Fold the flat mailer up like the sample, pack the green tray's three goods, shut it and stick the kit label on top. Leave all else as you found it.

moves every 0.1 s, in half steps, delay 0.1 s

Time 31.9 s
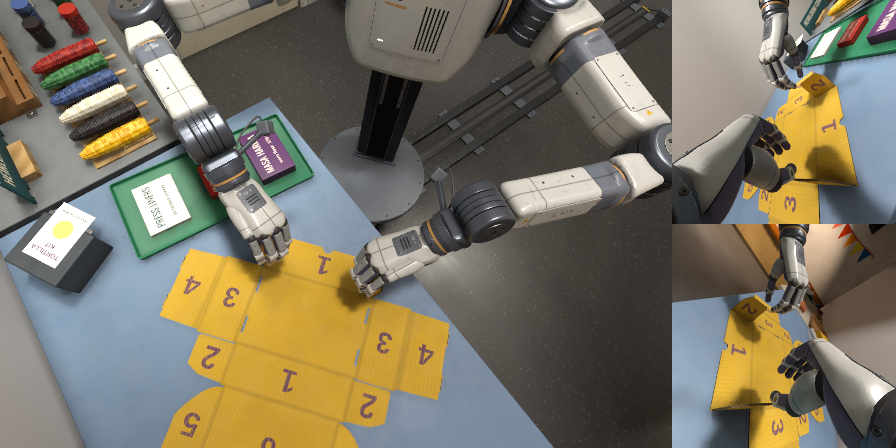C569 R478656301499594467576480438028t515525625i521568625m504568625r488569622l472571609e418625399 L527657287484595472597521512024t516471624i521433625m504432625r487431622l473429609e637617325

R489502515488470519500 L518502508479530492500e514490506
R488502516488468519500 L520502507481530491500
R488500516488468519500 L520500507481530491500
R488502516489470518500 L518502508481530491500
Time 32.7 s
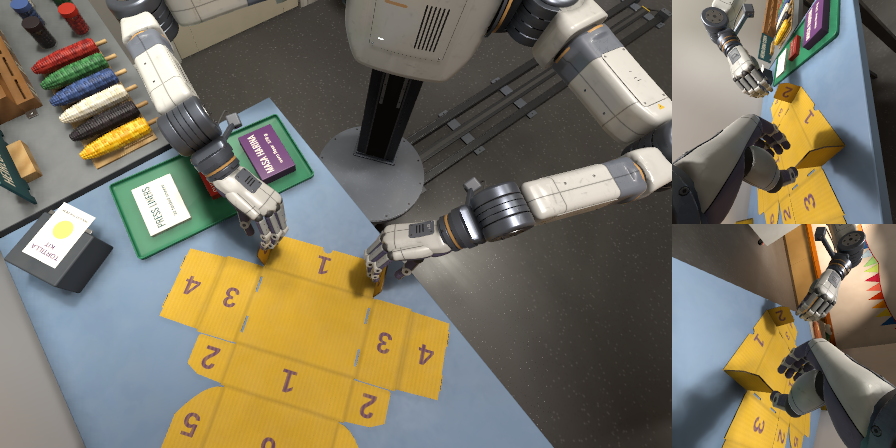C569 R474657306493587451597493475028t515525624i521568625m504568625r488569622l472571609e415625405 L534657289480587455595507471028t515475625i521432625m504432625r487431622l473429609e643616328

R499500501 L503500500
hold
hold
hold
R504516499 L499516501
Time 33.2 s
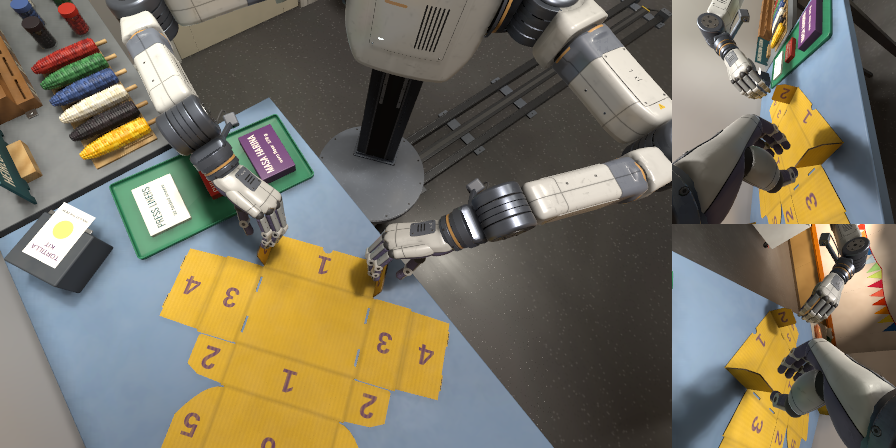C569 R474657306493586450597494476028t515525624i521568625m504568625r488569622l472571609e415625405 L534657289480586454595506469028t515475625i521432625m504432625r487431622l473429609e643616328

R510534496t500505500i500495500m500495500r500494500l500495500 L499534501t500494500i500504500m500505500r500505500l500505500
R510556496 L497556500
R509566498t500505500i500495500m500495500r500494500l500495500 L497566500t500494500i500504500m500505500r500506500l500505500
R504564499t500505500i500495500m500494500r500494500l500495500e501516501 L496564501t500494500i500504500m500505500r500506500l500505500
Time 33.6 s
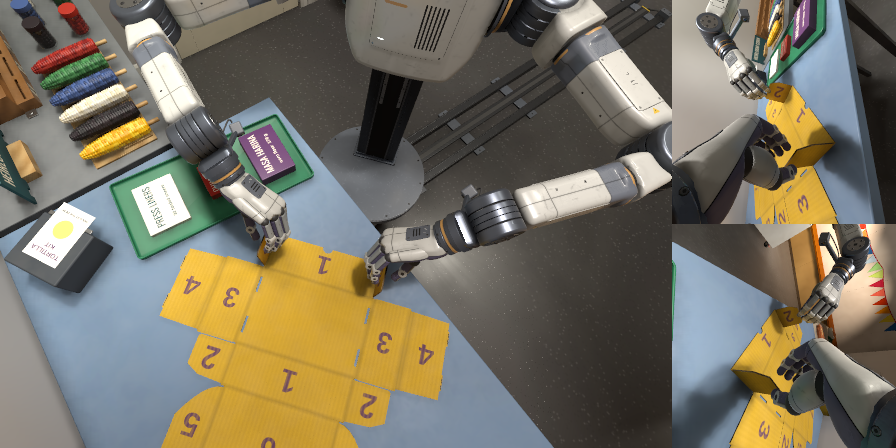C569 R475664306493586450597494476020t515529624i521564625m504564626r488564622l472567609e416627404 L534664289480587454595506469020t515470625i521435625m504436625r487435622l473433609e643619328

R503552500t500504500i500495500m500495500r500494500l500495500 L496552501t500495500i500504500m500505500r500506500l500505500e497518500
R500530500t500504500i500495500m500494500r500494500l500495500 L499530501t500495500i500504500m500505500r500506500l500505500
Rt500505500i500495500m500494500r500494500l500495500 L500510500t500494500i500505500m500505500r500506500l500505500
Rt500505500i500495500m500494500r500494500l500495500 Lt500495500i500505500m500505500r500506500l500505500
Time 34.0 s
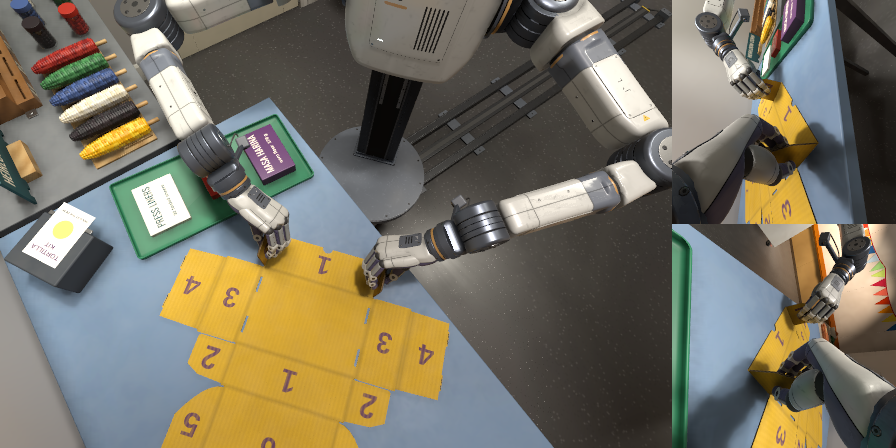C569 R476673306493586450597494476008t515534625i521558626m504557626r488557622l472560609e416630404 L533673289480587454595506469007t515464625i521440625m504442625r487443622l472439609e642623328

Rt500505500i500495500m500494500r500494500l500495500 Lt500494500i500505500m500505500r500506500l500505500
Rt500505500i500494500m500495500l500495500 Lt500495500i500505500m500505500l500505500
Rt500504498i500498499m500499499r500498499l500493500 Lt500498499i500505500m500504500r500501499l500505500
Rt501511496i500496498m500498498r500497499 Lt500497499m500501500r500502499l500504500
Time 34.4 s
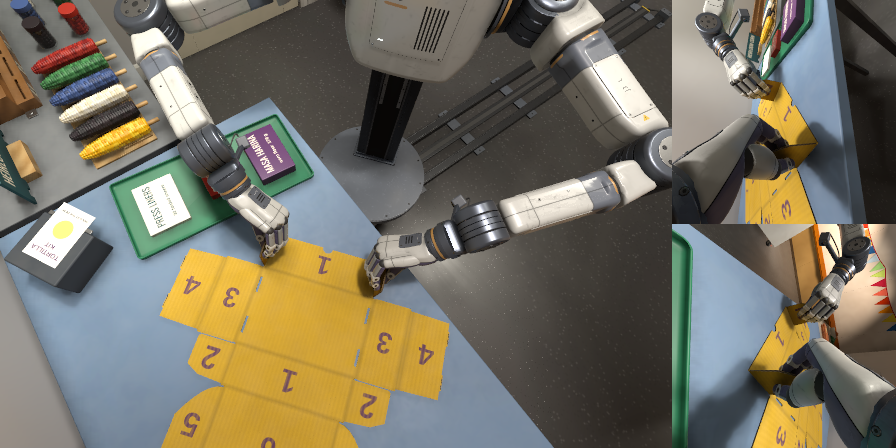C569 R476673306493586450597494476001t515537625i521553626m504552626r488552623l472555609e416630404 L533673289480586454595506469000t515461626i521445626m504446626r487447622l472445609e642623328

Rt502518493i499494496m500497497r500496498 Lt500489496i500503498m500502498l500504500
R503500494t502519493i499493497m500496498r500497499l501499500 L502500493t501481493i500505497m500503497r501502499
R508500490500502500500i499492497m501495498l501499500 L504500483500502500500t502476490i499507496m501505497r501503499
R512500481500506500500r501497499 L507500469500506500500t502478491l501502499
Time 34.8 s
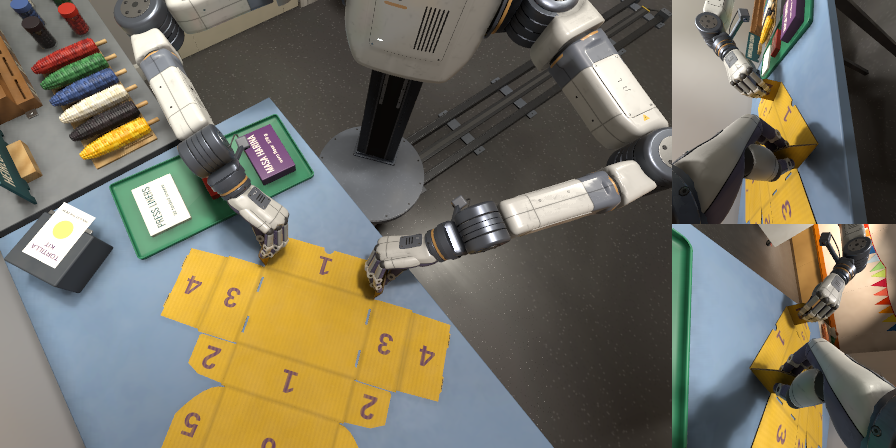C569 R476673305493586450597494476000t515538624i520552625m504552625r487551622l472551610e416630404 L534673288480587454595506469000t515461625i521447625m504447625r487448622l472448609e642623328

R515500472500508500500l501498499 L509500457501508501500
R522500464499510499500i500493497m500496498 L512500445501508501500m500505498
R526500460499510499500 L514502441500508500500t502479492l501501500
R526500457499510499500 L515500443499510501500
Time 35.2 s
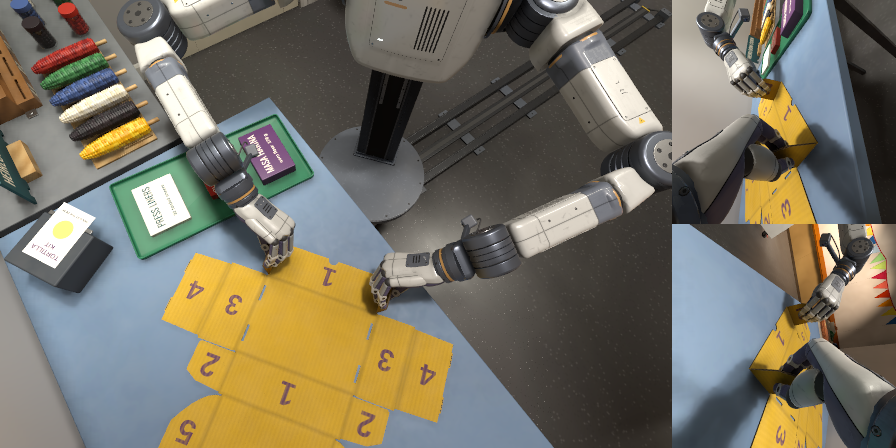C569 R479673300490586450595494471000t515538624i521551625m504551625r488551622l472551609e419631399 L536673279477587456593506464000t515460625i520447625m504447625r487448622l472449609e641625327

R528500456500510500500 L514500441500510500500
R528500456500512500500 L514500441500508500500
R528500456500512500500 L514500441500508500500e471504489
R526500457499512499500 L514500441500510500500e468502489
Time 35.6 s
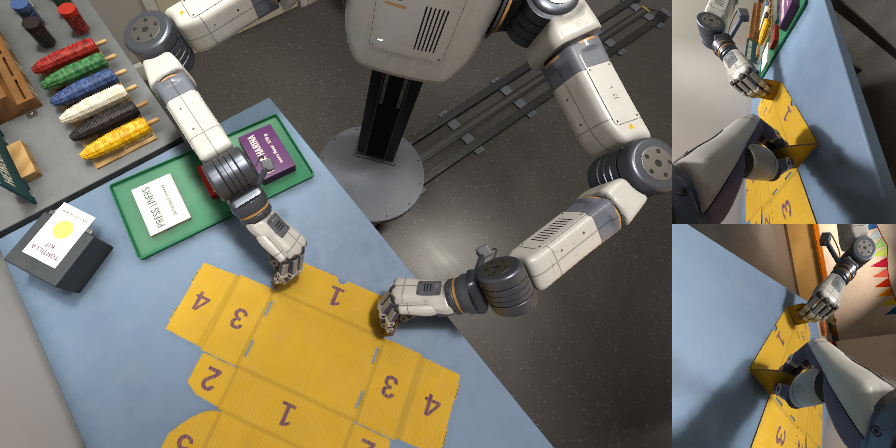C569 R484673290486586452593495463000t515538624i521551624m504551625r488551622l472551609e424632389 L539673266474586457590506457000t515460625i520447625m504447625r487448622l472449610e635628325

R526500457499510499500t501519493i499495498 L514500441500510500500
R523500460499510499500 L513500443500508500500
R522500464499508499500 L511500450501508501500
R515500475499506499500 L509500462
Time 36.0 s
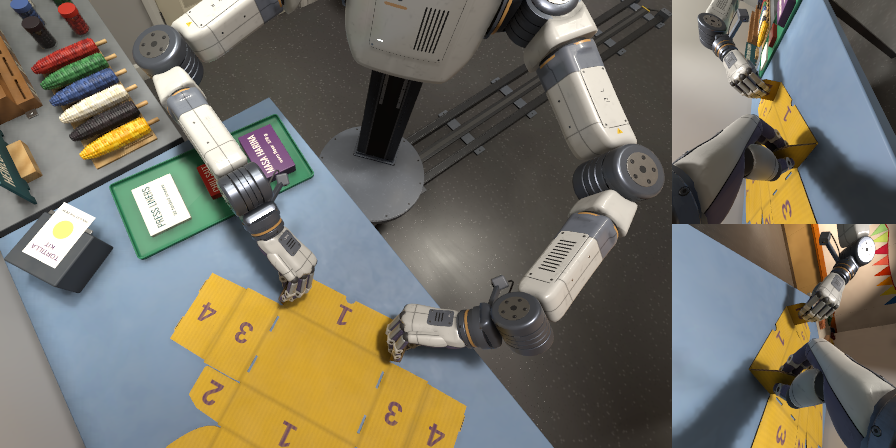C569 R489673283483586453590494457000t515538624i520551625m504551625r488551622l472551609e429632382 L542673255471586459587506451000t515460625i520447625m504447625r487448622l472449610e627629323

R511500485499504499500 L505502476500504500500
R503500492
Rm500497499 L499500496
R501500499
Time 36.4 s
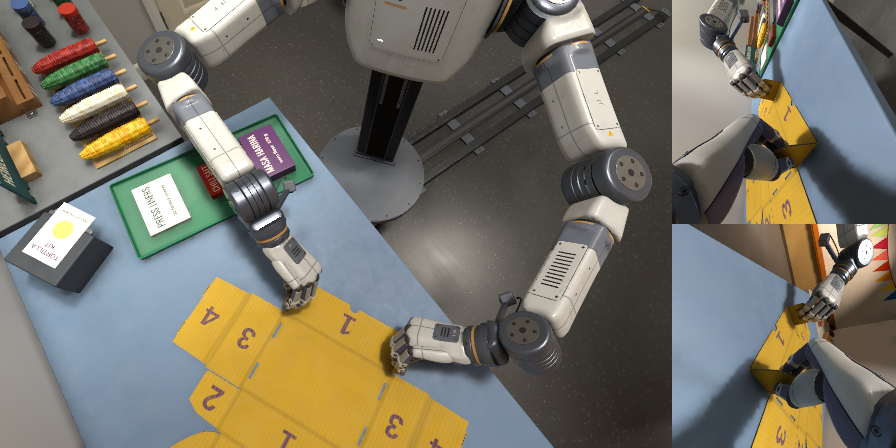C569 R490673281482586453590494456000t515538624i520551625m504551625r488551622l472551609e431633380 L543673252470586459586506449000t515460625i520447625m504447625r487448622l472449610e624629322

Li500506498r501504498l501502499
Rr500496498
R503500494 L500500497
R503500486 L501500489
R505500482 L502500482
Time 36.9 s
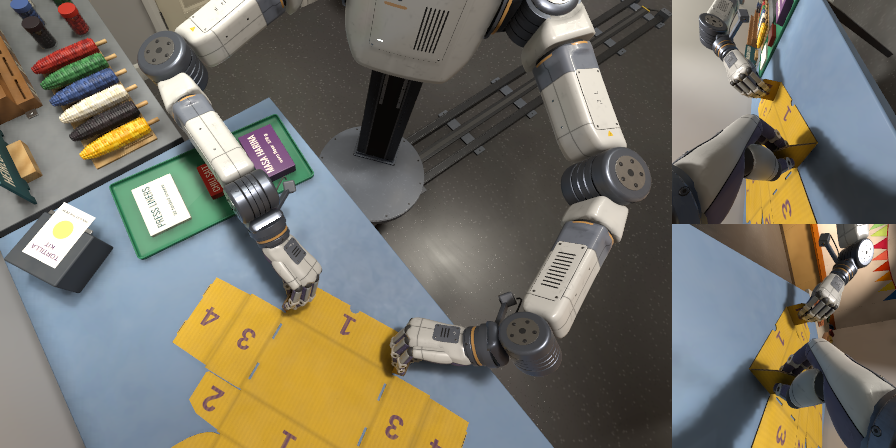C569 R490673280482586453590494456000t515538624i520551625m504551625r487551622l472551609e431633379 L543673251470586459586506449000t515460625i521447625m504447625r488448622l472449609e623629321

R507500480l500498499 L505500482
R499500484500498500500i500495498 L500500492500496500500
R485500489500494500500 L491500505500492500500
R473500495499490499500 L482500516500488500500
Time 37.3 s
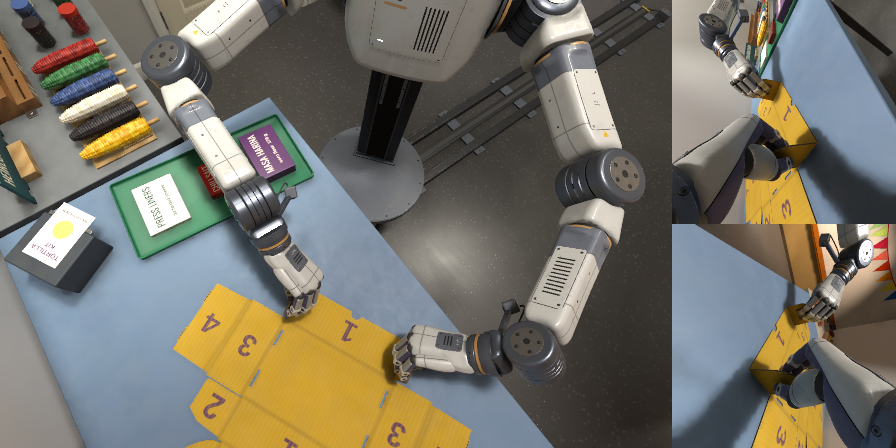C569 R491673277483586453590494457000t515538624i520551625m504551625r487551622l471551609e433633377 L544673249470586459586506450000t515460625i521447625m504447625r488448622l472449609e621629321

R469500499499490499500l501499500 L478500523501488501500
R470500500499490499500 L480500526501488501500
R473500500499492499500 L483500526501490501500e522490504
R476500500499492499500i500496498 L485500525501490499500e520488504
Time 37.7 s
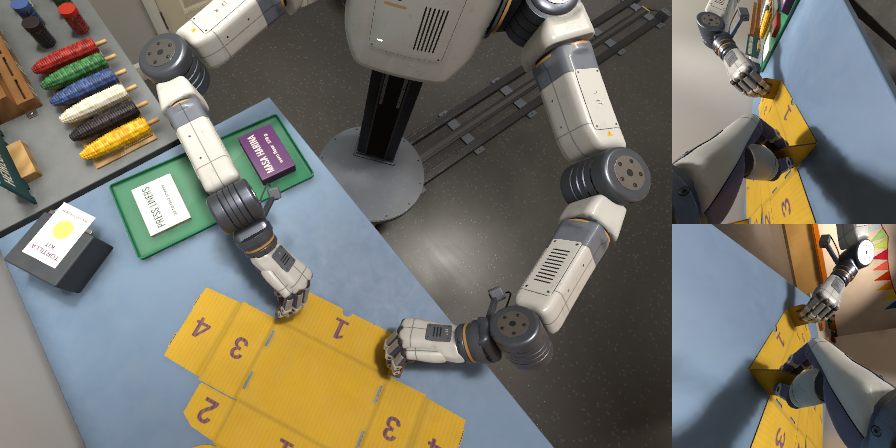C569 R485673277487587452593494464000t515538624i521551625m504551625r487551622l472551610e431633380 L540673252474586457590506457000t515460625i521447625m504447625r488448622l472449609e625628322

R479500500499492499500 L486500526501490499500e515494502
R482500501500494500500l500497499 L489502526500492500500t504479492r500503498l500501500e520494504
R484500501500494500500 L493500525501494501500e521494505
R490500501 L496500520501494501500
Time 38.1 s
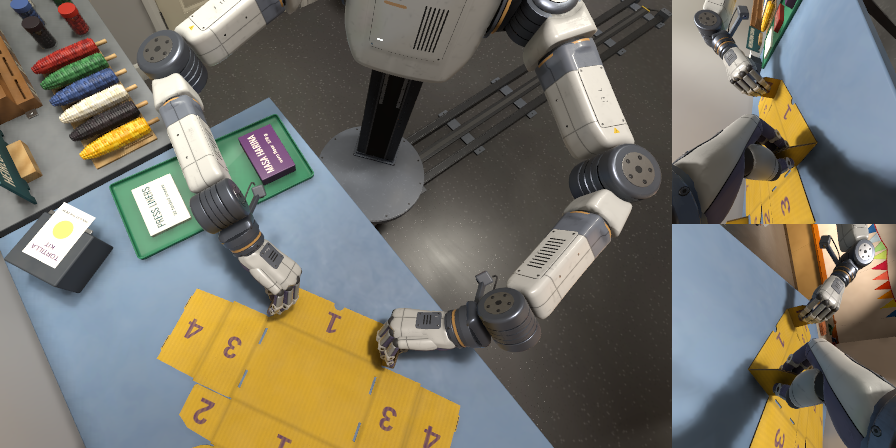C569 R481673278489586451595494468000t516538624i521551624m504551625r487551622l472551610e430633381 L537673256476586455592505461000t515460625i521447625m504447625r488448622l472449609e627627322

L497500511
R497500500499500499500
hold
hold
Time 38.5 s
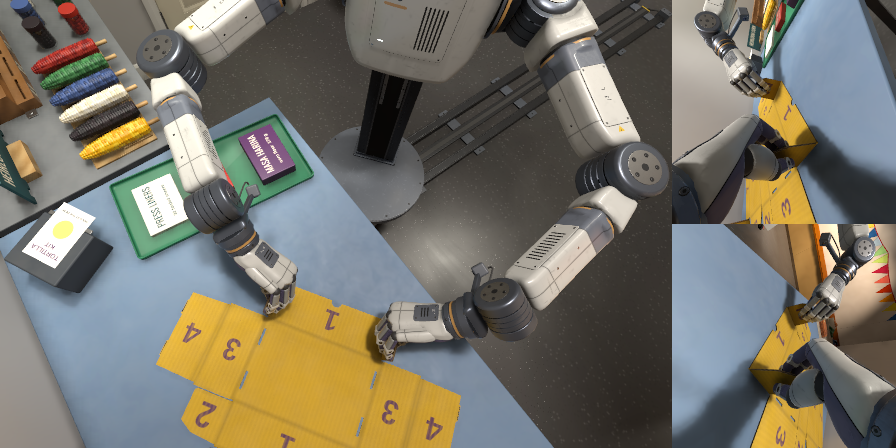C569 R480673279490587451595495470000t516538624i521551624m504551625r487551622l471550609e430634382 L537673258477586455593506464000t515460625i521447625m504447625r487448621l472450609e629627323

R507500502t500519492e499496501 L504500504
R513500505i499496499e497494503 L508500509
R517500509r501496498 L514500512
R519500509t500519493 L518500514
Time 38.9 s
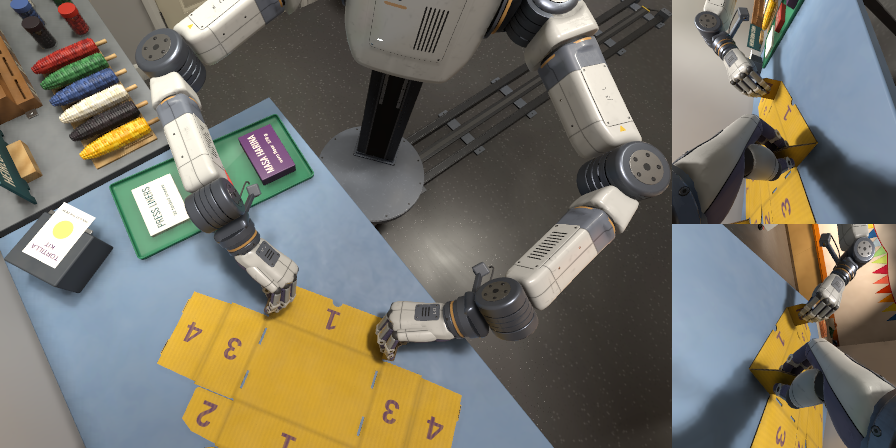C569 R481673280490586451595495470000t515538624i521551625m504551625r487551622l471550609e429633382 L538673259477586455593506464000t515460625i521447625m504447625r487448621l472450609e631626324

R522500510 L521500514
R524500511499502499500 L522500515
R525500512 L523502517500502500500
R528500513 L525502515
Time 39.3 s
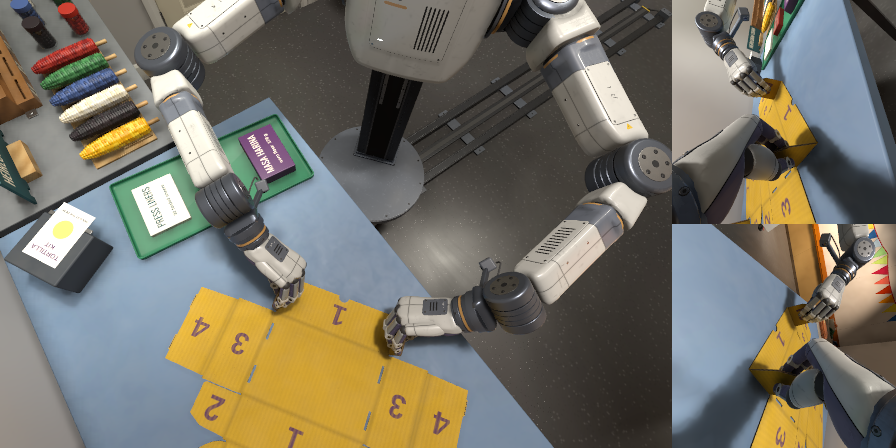C569 R485673282489586451595494470000t515538624i520551625m504551625r487550622l471550609e429633383 L542673261477586455593506464000t515460625i521447625m504447625r487448621l472450609e636627325

R528500513 L526500514
R529500511499502499500 L526500514
R529500511 L526500514r500502499
R529500511 L526500514
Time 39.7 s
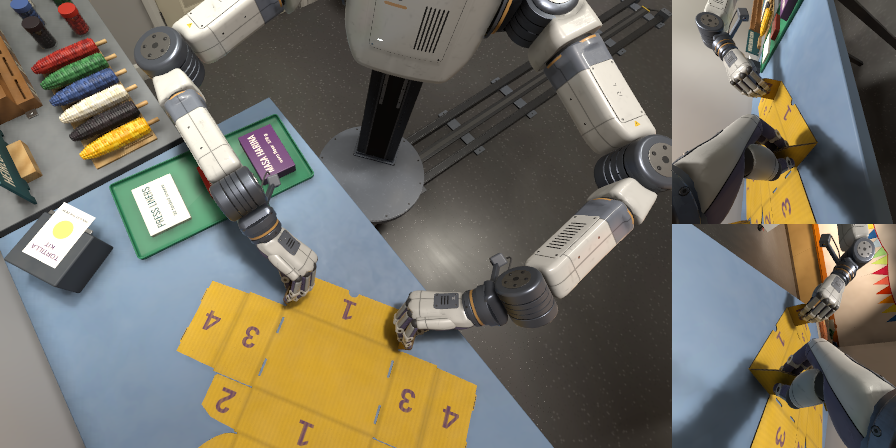C569 R490673285489586451595494469000t515538624i520551625m504551625r487550622l471550609e429633383 L547673264477586455593506463000t515460625i521447625m504447625r487448621l472450609e641627328

R527500508 L525500512503502500500
R524500508501502499500 L521502511
R518500505i500497498 L517502509
R515500505499502499500 L514502509
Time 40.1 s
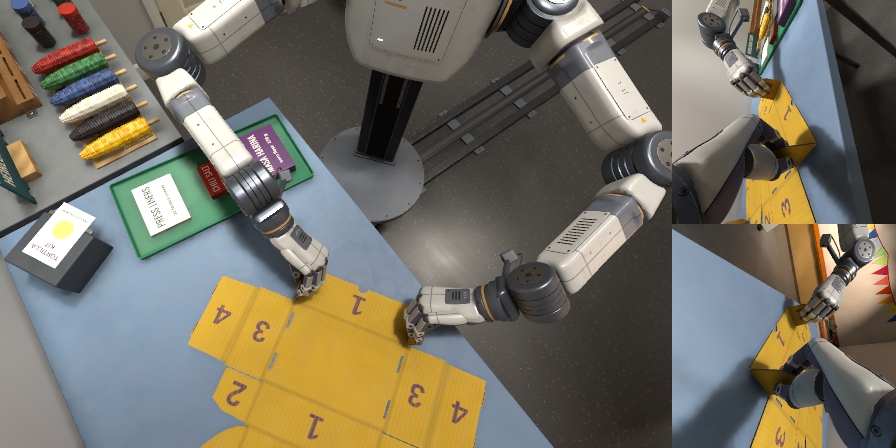C569 R495673287489586451595495469000t515538624i520551625m504551625r487550622l471550609e429633382 L551673266476586456592506462000t515460625i521447625m504447625r487448621l472450609e644627329

Ri500497499 L508500506
hold
Ri500497499
hold
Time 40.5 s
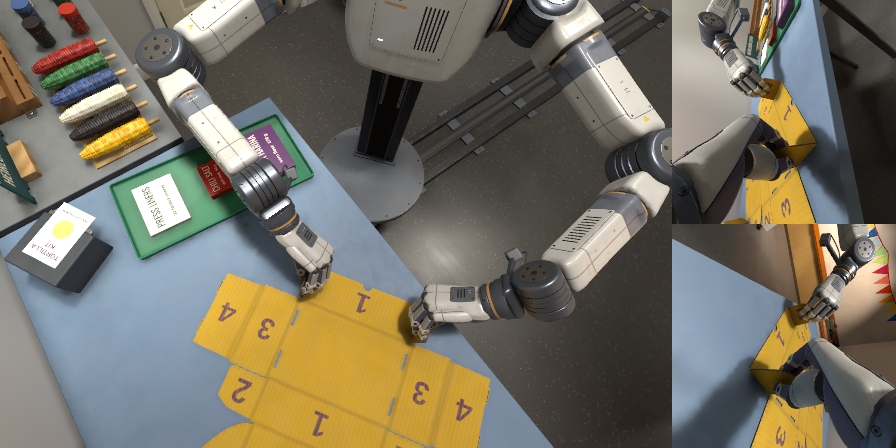C569 R496673288489586451595494469000t515538624i521551625m504551625r487550622l471550609e429633382 L553673266476586456592506462000t515460625i521447625m504447625r487448621l472450609e645627330

hold
R499500501 L497500508
R497500506 L494500514500498500500
R492500515 L489500524
R489500524 L486500532
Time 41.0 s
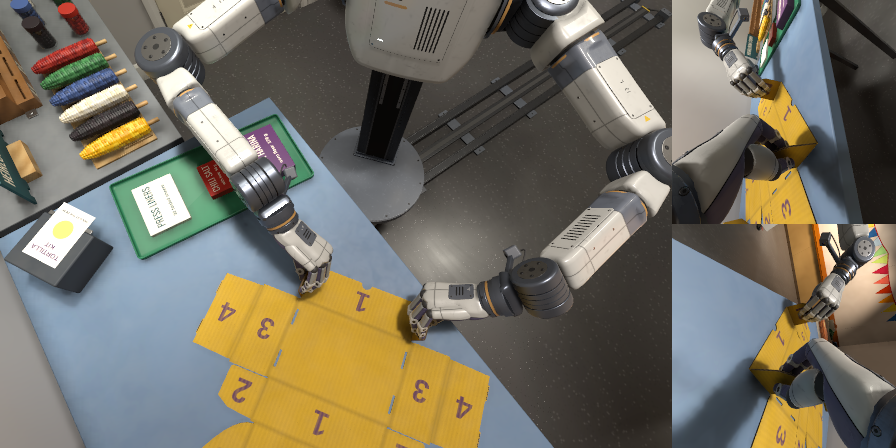C569 R496673289489586451595494469000t515538624i521551625m504551625r487551622l471550609e429633383 L552673268477586455592506462000t515460625i521447625m504447625r487448621l472449609e646627330

R487500533499498499500e477492529 L487500545501498501500e515490508
R490500542 L490500552501496501500e525484512
R499498552501496499500l501497499 L500500562i500505498m500504498
R509498560501496499500 L508500568501496501500
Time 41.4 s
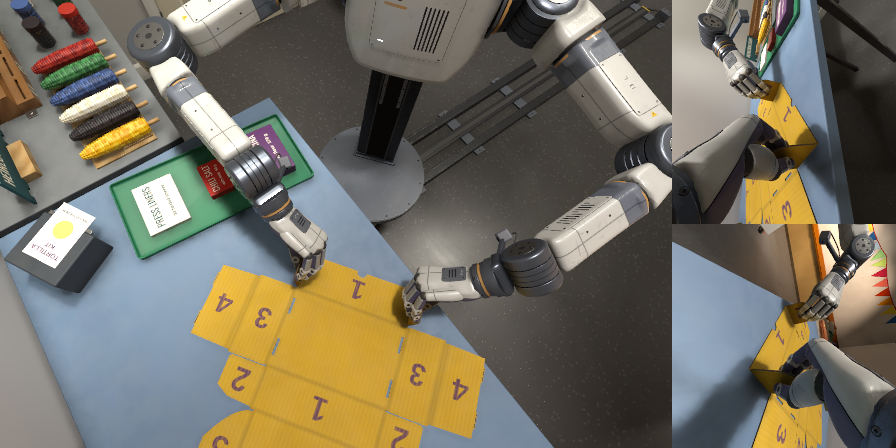C569 R493673296490586450595494470000t515538624i521552625m504551625r487551622l471550609e425632388 L551673276477586455593506463000t515460625i521447625m504447625r487448621l472449609e649625332

R515500564500496500500 L514500571501494501500
R515500564499496499500l501498499 L515500573
R515500564501496499500 L515500573501494501500
R515500564501496499500 L515500573
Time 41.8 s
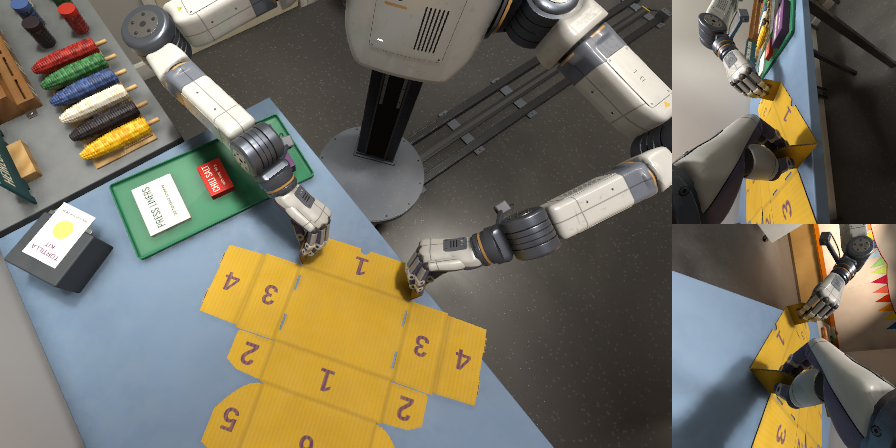C569 R496673310491586450596494473000t515538624i521552625m504551625r487550621l471549609e420632397 L554673291478586454594506466000t515460625i521447625m504447625r487448621l472449609e659623339

R516500562500496500500 L515500570501494501500
R516500556499496499500t500519492l502498499 L514500566
R511500542 L509500551
R507500529t500515495i500498500m500498499r501497499l501498499 L506500533503498500500t503484494i500503499m500503499r501501500
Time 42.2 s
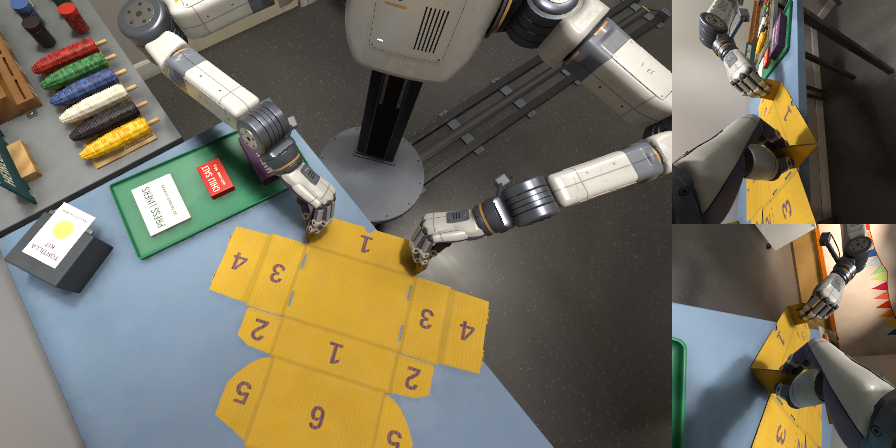C569 R499673320493586450597494476000t515538624i521552625m504551625r487550621l472550609e418632402 L557673304479586454595506469000t515460625i521447625m504447625r487448621l472449609e665622344

R504498513501500499500t500505499i500499500m500499500r500499500l500499500 L502500517t501494499i500501500m500501500r500501500l500501500
Rt500499500i500501500m500501500r500501500l500501500 Lt500501500i500499500m500499500r500499500l500499500
Rt500497500i500503500m500503500r500504500l500503500 L500498503500498500500t500503500i500497500m500497500r499497500l500498500
R500498500t500496500i500506500m500506500r500505500l500505500 Lt500504500i500495500m500495500r500495500l500495500
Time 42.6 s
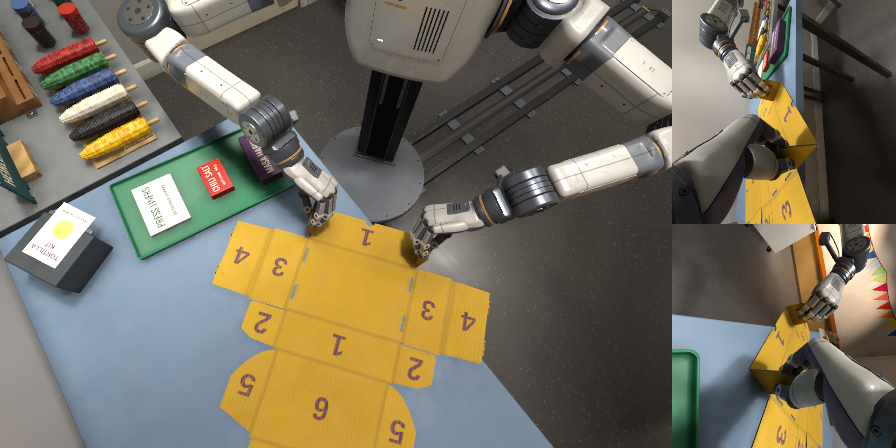C569 R499673322493587450597494476002t515535625i521553625m504552625r487552622l471551609e417632403 L557673306480587454595506470002t515463626i521446625m504446626r487447621l472448610e665622345

R500494500t500484499i500516500m500515500r500518500l500522500 L500494500t500516498i500483500m500488499r500486500l500477500e499492499
R500486500t500482499i500517500m500519500r500522500 L500486500t500519498i500481500m500484499r501482500l499480500e503488500
R500468500t500487500i500516501m500516500r500518500 L500468500t500515499i500485500l499483500
R499450499t500495500m500510500l501509500 L501452499t500507500m500490501r500490500l501492499
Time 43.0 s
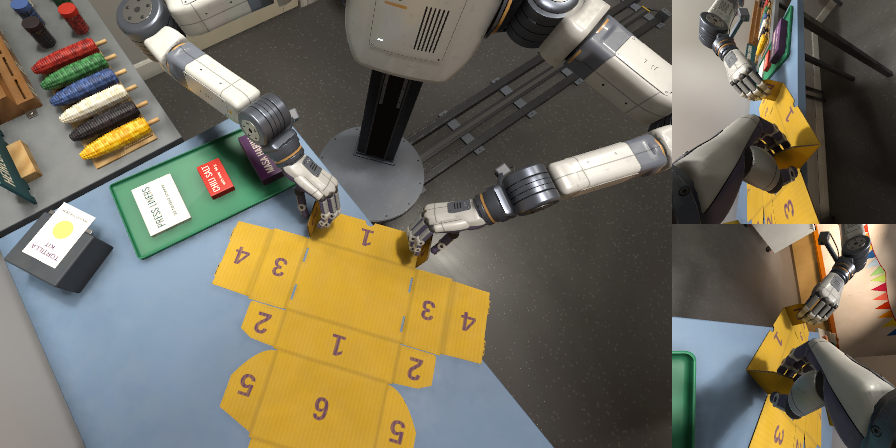C569 R499670322493587450597494476036t515519624i521570625m504571625r487573622l471572609e417630403 L557670306480586454595506470035t515479624i521427625m503431625r487430621l472428610e665620345

R493434493502506496500i500504500l501505500 L499434490504494502500
R491430484506512492500 L498428480510486505500r500498500
R484448471509522486500e499478490 L496448469515478508500
R480476464512528484500 L496478460519472509500
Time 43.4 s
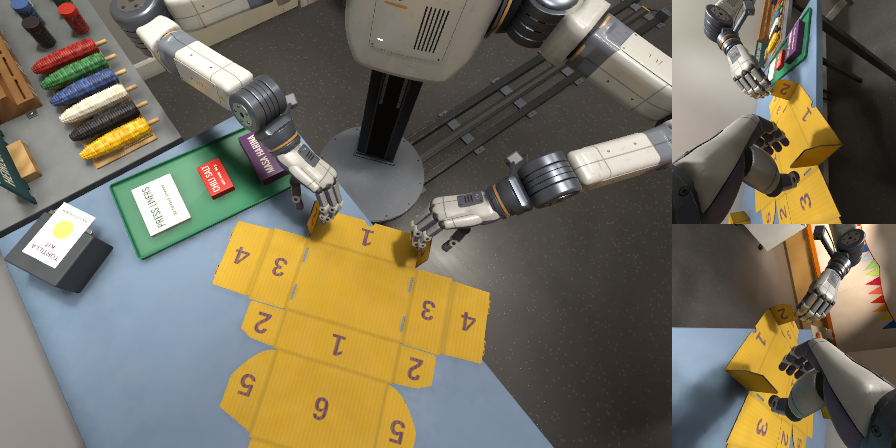C569 R498658320494588453595491470040t515519624i521574625m504575625r487575622l472576609e417627402 L557658303481588456597509476040t515481625i521426625m503426626r487425621l473423609e665617344

R476494459512532481500 L498494453522468510500
R476498459514532479500 L497498452522468510500
R476496459514534479500 L497496452521468508500
R478496461512532481500 L496496455521468508500
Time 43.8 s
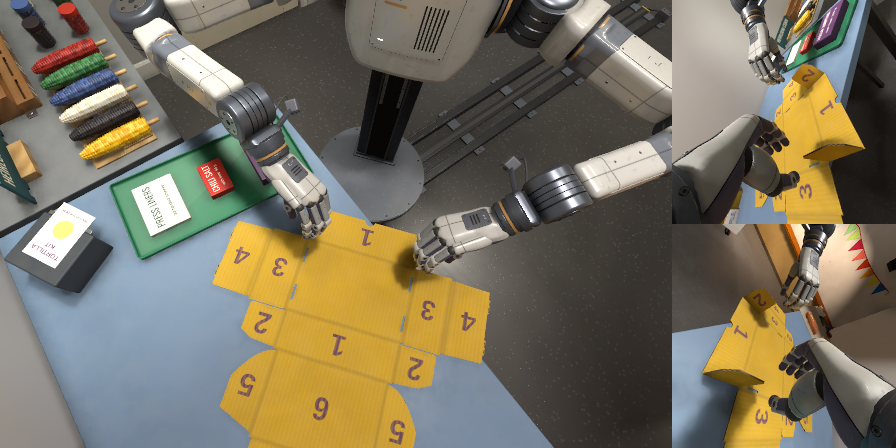C569 R494657312497593462584482449040t515519624i521574625m504575625r487575622l473577609e417626400 L556657295483593466598517499040t515481625i521426625m503426626r487425621l473423609e663617342

R478496461512532481500 L499496455519468509500e485494487
R478496461512532481500 L498496453521468511500
R476496459512532481500 L498496453521468511500
R476496459512532481500 L496496455522468510500
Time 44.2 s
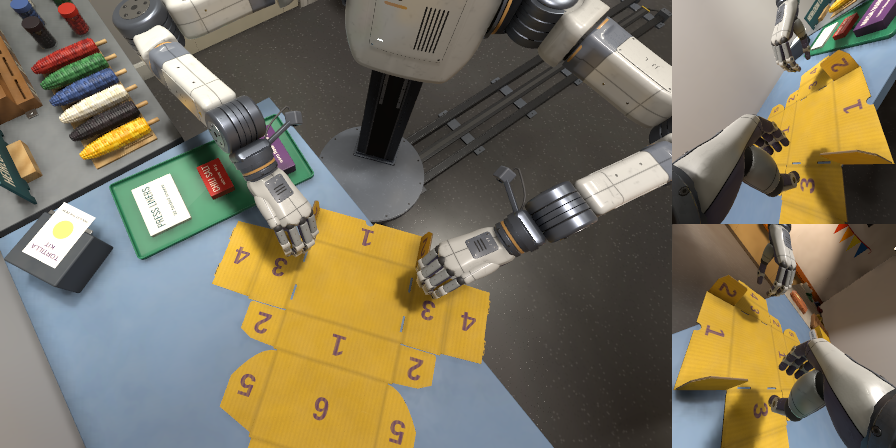C569 R489656304503596472566477428040t515519624i521574625m504575625r487575622l473577609e419627396 L556656285483596478594523527040t515481625i521426625m503426626r487425621l473423609e659616338

R476498459514532482500 L498498453521468508500
R474500456514532482500 L500500449519468509500
R462512440509524486500e514500474 L502512428514476506500
R446526422505514493500 L504528407508486503500
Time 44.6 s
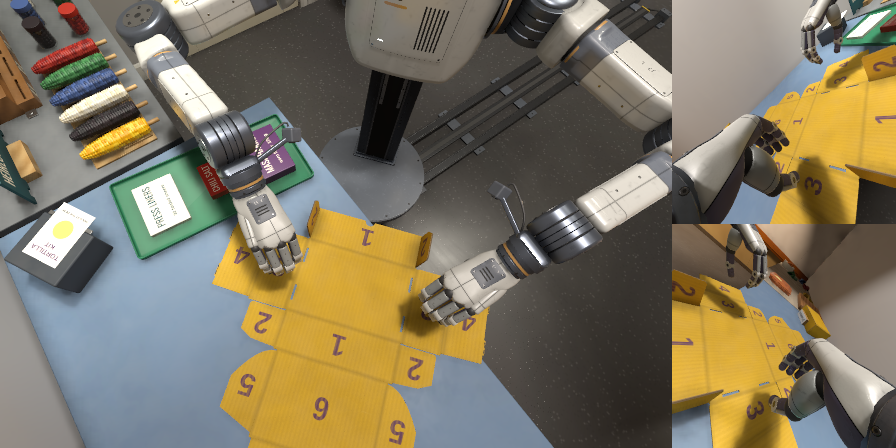C569 R484656295510597480547478414040t515519624i521574625m504575625r487575622l473577609e422628392 L556656274481597487585523548040t515481625i521426625m503426626r487425621l473423609e655617335

R436538412 L505540393
R436546412 L507544391
R437544416 L506542394e439522469
R444538424 L506538405
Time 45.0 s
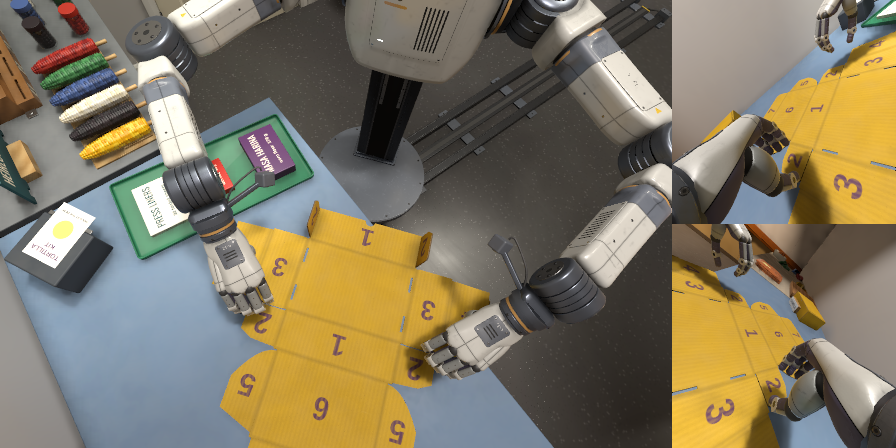C569 R473664279510598481545478413040t515519624i521574625m504575625r487575622l473577609e426630386 L557664255481598489583522551040t515481625i521426625m503426626r487425621l473423609e647621330

R456528440 L505528428
R472518460 L504520453
R487508482 L503508476
hold
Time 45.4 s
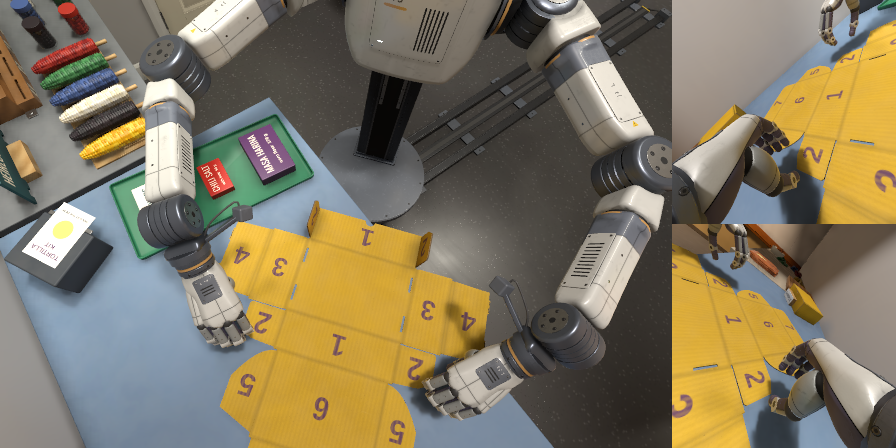C569 R465669268510598480545478413040t515519624i521574625m504575625r487575622l473577609e433633378 L558669242481598489584522550040t515481625i521426625m503426626r487425621l473423609e635625324

hold
R500500500
hold
R500504500 L500504500
R501512499 L499512499
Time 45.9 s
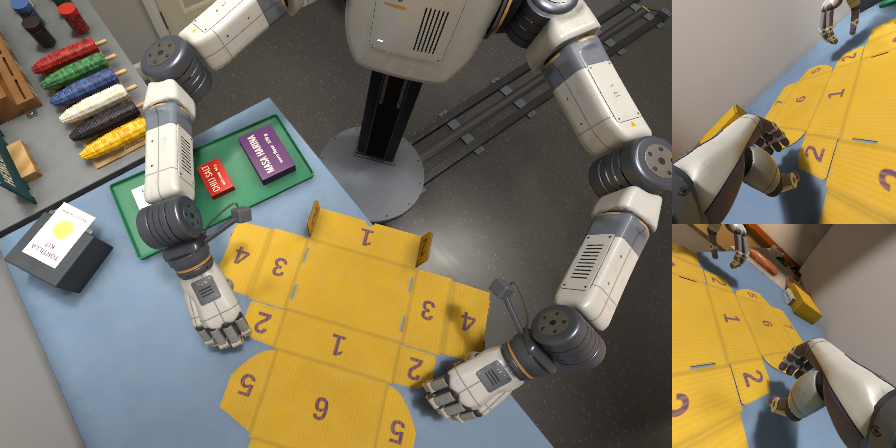C569 R465669268510597480545478413040t515519624i521574625m504575625r487575622l473577609e433633378 L558669242481597488583522550040t515481625i521426625m503426626r487425621l473423609e635625325

R501524499e503504500 L497524497
R503538494 L496538496
R502542496500502497500 L499542496
R501536499 L501536499501500501500
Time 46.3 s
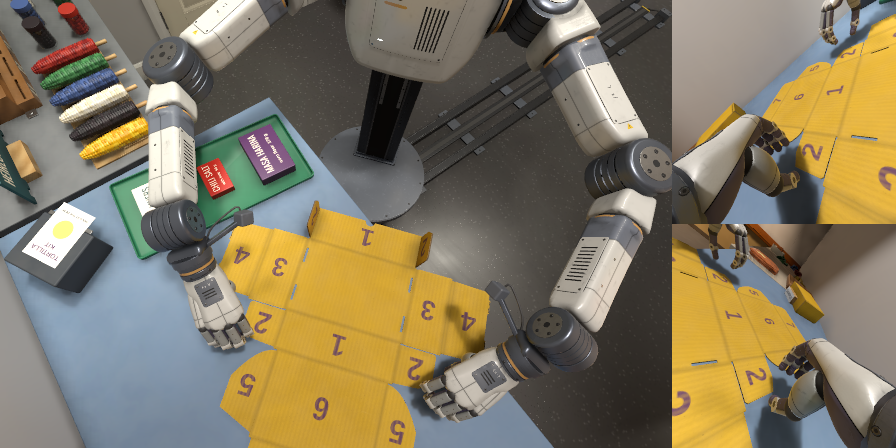C569 R465673268510597480545478413040t515519624i521574625m504575625r487575622l473577609e433634378 L557673241481597488584522550040t515481625i521426625m503426626r487425621l473423609e633627324

R500522500500500500500 L500522500
R500512500 L499514501
R503508497 L497506500
R509504498 L493504501
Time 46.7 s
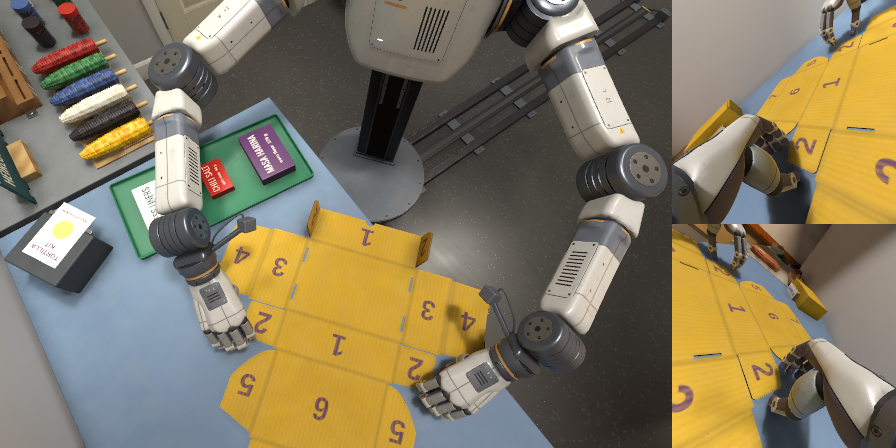C569 R465679267510597480544478413040t515519624i521574625m504575625r487575622l473577609e435637377 L557679241480597489583523550040t515481625i521426625m503426626r487425621l473423609e632630325

R513500496 L487502504
R517500495 L483502505
R516500494 L483502505
R514500495 L484502504t500499500
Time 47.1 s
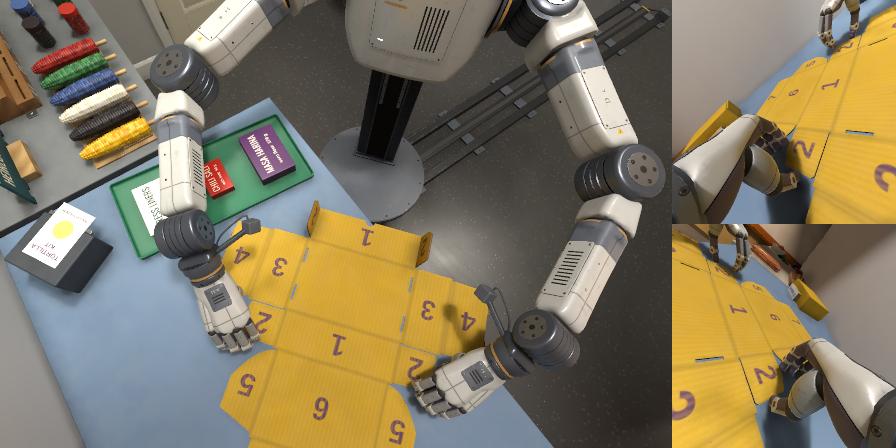C569 R467679267510597480544477413040t515519624i521574625m504575625r487575622l473577609e435637377 L555679242480597489583523550040t515481624i521426625m503426626r487425621l473423609e631630324

R513502496 L487502504
R511502498t502502500 L490502504
Rt504504500 Lt503497500
Rt505505500
